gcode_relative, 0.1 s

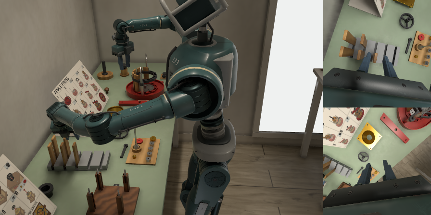R 422 -378 330, 0 -1 -100, -59 -81 1, 34. L 579 38 172, 3 -45 -89, -100 -9 1, 34. Base. Camera 36 1120 973, 12 -86 -51, -99 -11 -4

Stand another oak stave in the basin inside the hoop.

T1 G91 G1 X0.0 Y0.4 Z-0.1
T2 G91 G1 X0.4 Y0.0 Z0.0
